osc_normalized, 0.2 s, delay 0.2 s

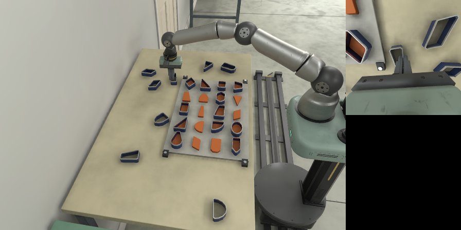R 726 -188 25, 0 0 -100, 100 6 0, 2. Base. Camera 441 1004 915, 17 -70 -69, -98 -19 -5

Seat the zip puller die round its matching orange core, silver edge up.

[0.000, 0.003, 0.076, 0.000, 0.000, 0.000, 0.99, 0.000, 0.000, 0.000]
